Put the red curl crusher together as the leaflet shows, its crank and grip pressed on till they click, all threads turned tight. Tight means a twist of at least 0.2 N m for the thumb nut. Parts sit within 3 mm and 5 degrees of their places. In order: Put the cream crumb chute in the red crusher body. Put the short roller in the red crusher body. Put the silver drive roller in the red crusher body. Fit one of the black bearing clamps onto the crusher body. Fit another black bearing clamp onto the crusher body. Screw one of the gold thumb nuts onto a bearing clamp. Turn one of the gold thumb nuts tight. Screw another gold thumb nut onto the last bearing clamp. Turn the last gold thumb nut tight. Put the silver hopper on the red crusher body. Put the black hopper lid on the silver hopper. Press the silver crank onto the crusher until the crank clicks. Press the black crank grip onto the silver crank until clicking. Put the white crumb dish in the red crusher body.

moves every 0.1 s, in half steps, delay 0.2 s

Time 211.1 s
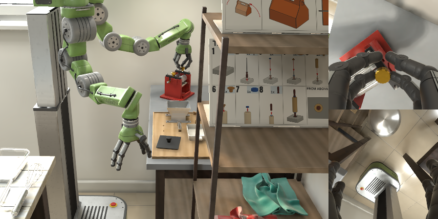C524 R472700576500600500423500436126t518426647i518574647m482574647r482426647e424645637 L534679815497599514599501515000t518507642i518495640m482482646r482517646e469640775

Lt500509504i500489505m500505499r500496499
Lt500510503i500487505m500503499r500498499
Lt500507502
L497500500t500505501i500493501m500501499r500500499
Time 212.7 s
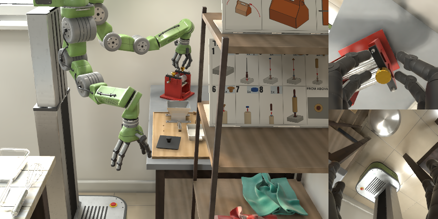C524 R472700576500600500423500436126t518426647i518574647m482574647r482426647e424645637 L532679814489599509573501568037t518527647i518474646m482473646r482527647e471633776

L494498483500382500500
L497498483500382500500
L498498484500382500500
L503498486500380500500e496476507
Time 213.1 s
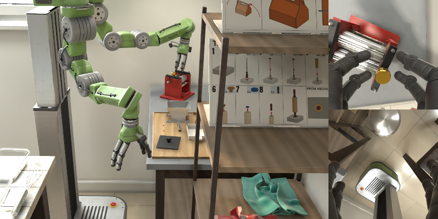C524 R472700576500600500423500436126t518426647i518574647m482574647r482426647e424645637 L531679811486599499498501600037t518527647i518474646m482473646r482527647e471626777

Re501500499 L505498489500382500500e494482506
Re501504499 L510498490500382500500e492484506
Re501506499 L511498491499382499500e489490503
L511498494499382499500e487504499
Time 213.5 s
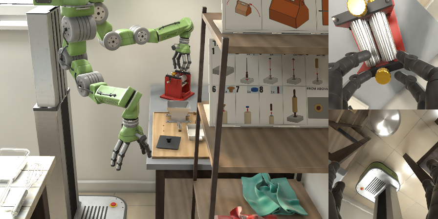C524 R472700576500600500423500436126t518426647i518574647m482574647r482426647e425645637 L532679808491599489424500564037t518527647i518474646m482473646r482527647e469621778

Re501504499 L511498497500382500500e486506497
L513498501500382500500
L513498504500382500500e486508492
L510500507500382500500e486516492
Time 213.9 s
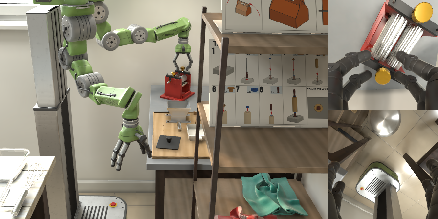C524 R472700576500600500423500436126t518426647i518574647m482574647r482426647e425646637 L535679807502599487401501486037t518527647i518474646m482473646r482527647e466621777

L510498510500382500500
L507496513501380499500
L504498513501382499500
Re501498499 L500498514500382500500e494508489
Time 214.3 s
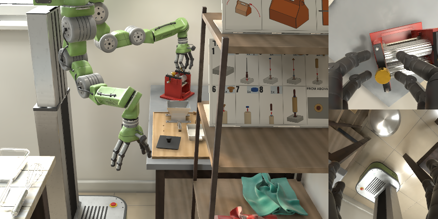C524 R472700576500600500423500436126t518426647i518574647m482574647r482426647e425646636 L538679809512599493445501417037t518527647i518474646m482473646r482527647e463623775

L497500514500382500500e500508492
L495500514500382500500e501502490
L493498513501382499500e504498493
L489498511501382499500e508498494
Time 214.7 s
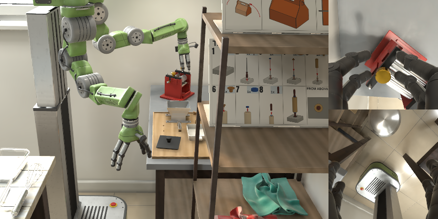C524 R472700576500600500423500436126t518426647i518574647m482574647r482426647e425646636 L539679812513599504525501403037t518527647i518474646m482473646r482527647e463623773

L487498510500390500500t500497500i500502500m500503500r500497500e511496497
L490498504500428500500t500491500i500508500m500508500r500492500
Lt500494500i500510500m500510500r500490500
L497498500t500494500i500505500m500505500r500495500
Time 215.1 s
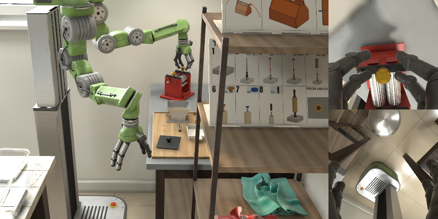C524 R472700576500600500423500436126t518426647i518574647m482574647r482426647e425646637 L537679815507599512587500450034t518525647i518475646m482475646r482525647e464623773

Lt500496500i500504500m500501500r500496500
L497498500500500500500t500494498i500507498m500509497r500491497
Lt500487494i500518492m500521491r500479491
Lt500483491i500525487m500529486r500471486
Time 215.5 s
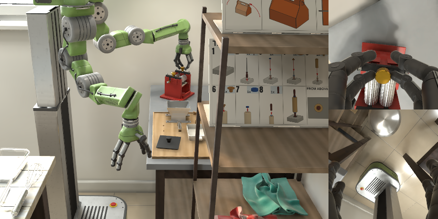C524 R472700576500600500423500436126t518426647i518574647m482574647r482426647e425646637 L537679815506599513589501455018t518517647i518483646m482480647r482519647e464622773

L499498499500508500500t500489495i500516492m500525488r500474488
L504498496500546500500t500509505i500489506m500502501r500498501
L507498493500590500500i500488506
L507498487500614500500m500503500r500497500
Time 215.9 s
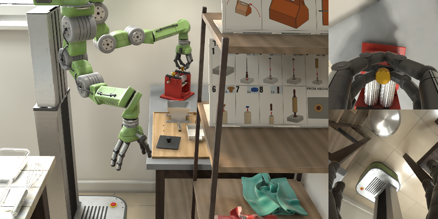C524 R472700576500600500423500436126t518426647i518574647m482574647r482426647e425646637 L537679814506599513587501450000t518507642i518496641m482482646r482518646e464623773

L505500486500618500500m500505499
Re501498499 L503500486499618499500t500501500m500505499r500495499e500520508
L500498486499620499500m500506499
L497498486499620499500r500494498
